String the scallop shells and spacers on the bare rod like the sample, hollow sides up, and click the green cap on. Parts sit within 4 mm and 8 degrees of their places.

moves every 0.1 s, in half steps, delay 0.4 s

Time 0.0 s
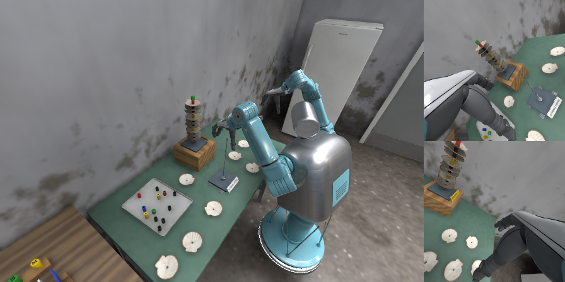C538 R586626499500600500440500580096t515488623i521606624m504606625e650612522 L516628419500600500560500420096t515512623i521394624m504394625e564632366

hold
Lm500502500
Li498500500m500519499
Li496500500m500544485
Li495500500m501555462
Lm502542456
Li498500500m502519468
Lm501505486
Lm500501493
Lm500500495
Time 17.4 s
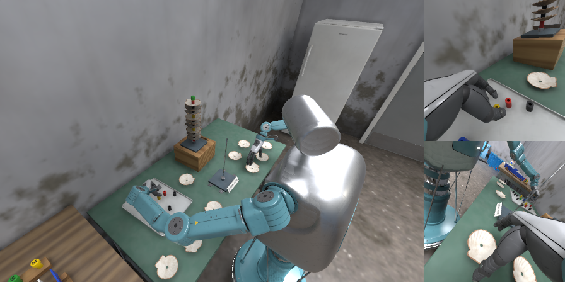C538 R576713481507599490426498433096t515488623i524605624m506606625e655644494 L434713413542587526553500415016t515475625i516432626m506457574e478659335

L512524508t500496500i500504500
L509516505t500493500i500506500
L506510503i500506500
Lt500494500i500506500
Lt500495500i500506500
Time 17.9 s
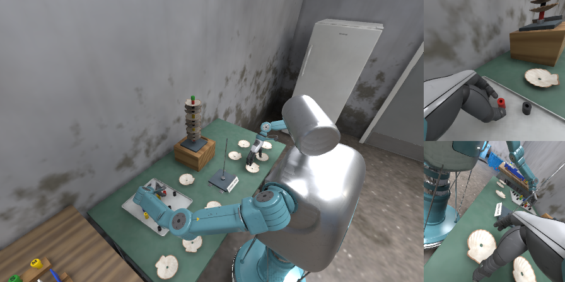C538 R575713481507599490426498433096t515488623i524605624m506606625e655644494 L437722419542587526553500415016t515475625i516432626m506457574e481663341

Lt500497499i500504499
Lt500492497i501508497m500500498
L500502500t501487495i502513495m500500497
Lt501486495
Lt501486496i502513496m500500497
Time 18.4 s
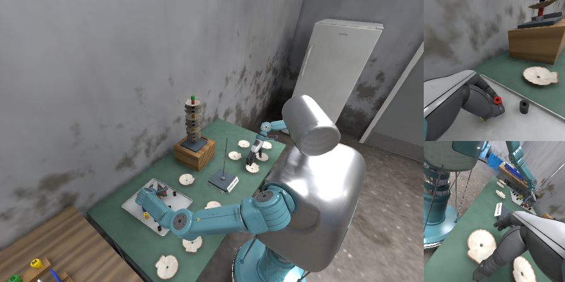C538 R576713481507599490426498433096t515488623i524605624m506606625e655644494 L438724420542587526553500415006t515468625i515438626m506457574e481664341

Lt501491498i502509497m500500497
Lt500494499i501506498m500500497
Lm500500497
L500498500m500500497
L501488501m500500497
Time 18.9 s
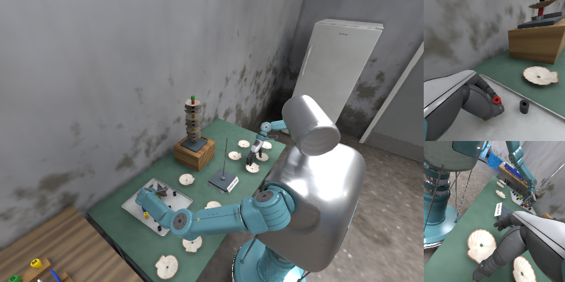C538 R576713481507599490426498433096t515488623i524605624m506606625e655644494 L438724420542587526553500415004t515467624i516440625m506456571e481664341

L503474503
L516452507
L530434512501502499500
L549422518501506499500t501492498e485466458
L560416524499512499500t501491497i501508498m500499499
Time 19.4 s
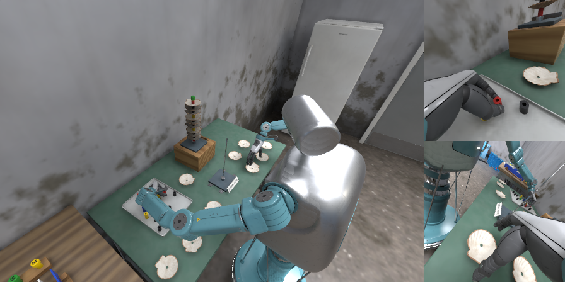C538 R575713481507599490426498433096t515488623i524605624m506606625e655644494 L439723420542587526553500415005t515468625i516440625m506456567e481664340

L567418528499518499500t501490497i501509497m500499498
L570422530500522500500t501489497i502511497
L573424530501522499500t501488496i502512496m500500498
L575424532501524499500t501487496i502513496
L575424532501524499500
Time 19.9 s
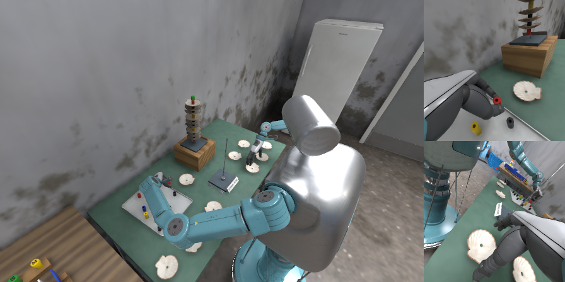C538 R575713481507599490426498433096t515488623i524605624m506606625e655644494 L446708423543587525550500414005t515468625i516440625m506456566e478657331

L576426533500524500500
L577428532500522500500
L577428532499522499500e491472536
Re497492503 L577428532500524497500e493468540
L577428532501524499500
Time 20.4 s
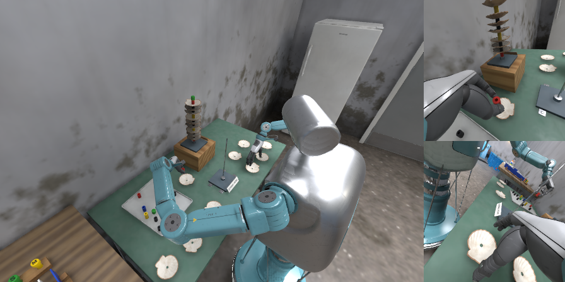C538 R576713481507599490426498433096t515488623i524605624m506606625e655644494 L468686431547587515531500405004t515467624i516440625m507455563e476651333

L576426530500524500500t501489497i502511496
L576426530500522500500t501493498i501507498
L577426532500522500500t501495498i501506498m500500501
L577428532500522500500
L576428530501518499500m500500502
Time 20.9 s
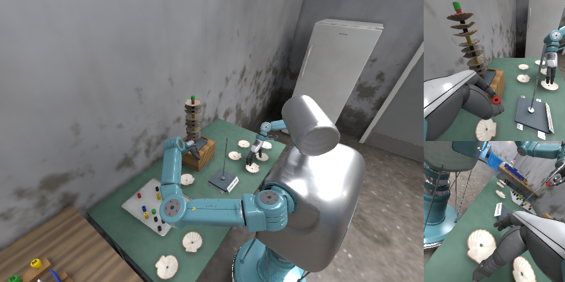C538 R575713481507599490426498433096t515488623i524605624m506606625e654643494 L488667438550587505510500401004t515467624i516440625m507455563e474644343

L573434527501514499500
L566448523500508500500
L556464519500504500500
L540486513
L524500509
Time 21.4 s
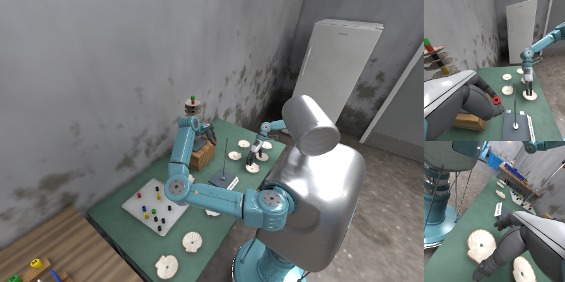C538 R576713481507599490426498433096t515488623i524605624m506606625e654643494 L509647446550587495491500400005t515468624i516440625m507455564e476635358

L510504504
hold
L500502500
hold
hold
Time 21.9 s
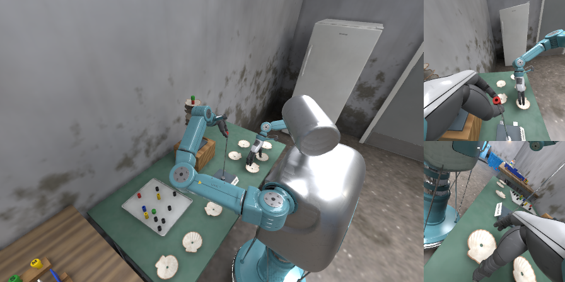C538 R576713481507599490426498433096t515488623i524605624m506606625e654643494 L522640450549587493487500401005t515468624i516440625m507455565e479630366

hold
L501500499
L503500497503500500500e497498492
L503502497506500500500e495500490
L500506497
L500510500
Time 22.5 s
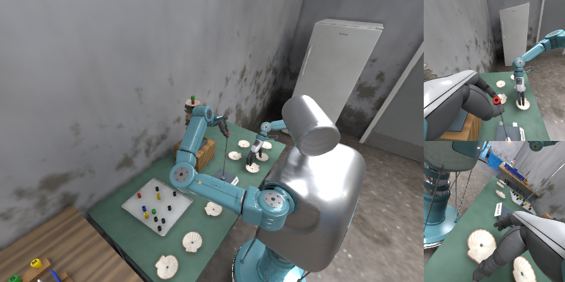C538 R576713481507599490426498433096t515488623i524605624m506606625e654643494 L522640450549587494487500401005t515468624i516440625m507455565e479631366

L500510500
L500512500
L500512500
L499512501
L500512500
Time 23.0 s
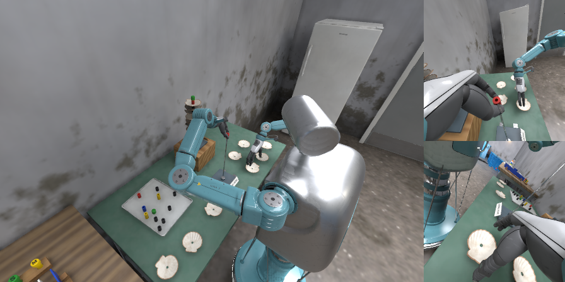C538 R575713481507599490426498433096t515488623i524605624m506606625e654643494 L522641450549587496487503401005t515468624i516440625m507455565e478631365

L500508500
hold
hold
R496506496 L500512500
R491512492 L500526500
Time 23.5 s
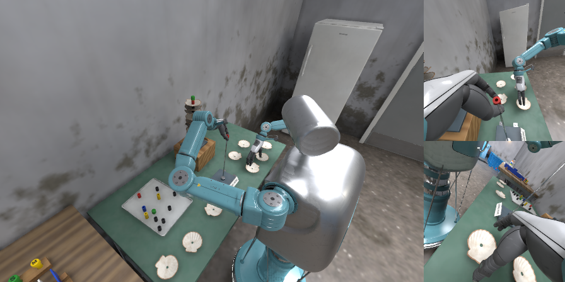C538 R576713481507599490426498433096t515488623i524605624m506606625e654643494 L522645450549587496487503401005t515468624i516440625m507455565e478633364

R488526486 L499550499
R488538483 L499570499
R491544486 L500590500
R497542492 L500602500t500494499e504550484
R503534494 L501608499e507550484
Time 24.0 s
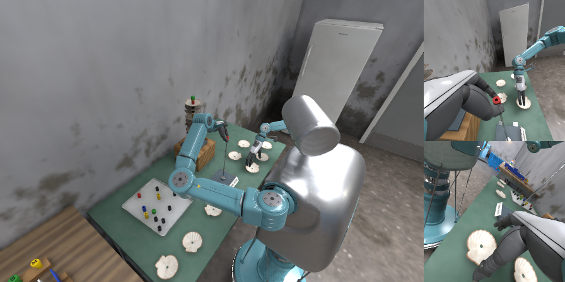C538 R574715480507599490426498433096t515488623i524605624m506606625e653644495 L522648450549587496487503401005t516468624i516440625m507455565e478635364

R503526497t500502501i500494501m500497500 L500608500e509550487
R501518499t500508501i500489501m500492500 L500606500
R500512500t500512501i500486501m500488500 L500608500
R500504500t500513501i500489500m500488500 L500606500
Rt500500501i500499500m500493500 L500604500t501494499
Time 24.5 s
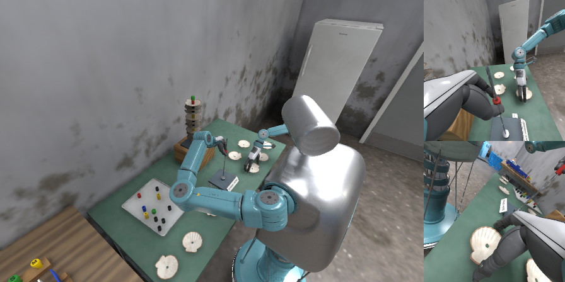C538 R573725477507599490426498433096t515488623i524605624m506606625e650649495 L522674450550587495486503401005t515467624i516440625m507455565e479647360

Rt500505502i499497501m500502501 L500598500t501493498i501508498
R501504501501500499500t501509502i499493502m500501501 L500586500t501494499i501506499
Rt501514503i499491501m500499501 L500570500t501493498i501507498
L500554500t501495499i501506498
Ri499490501m500497500 L500536500t500498499i500502499e506508503
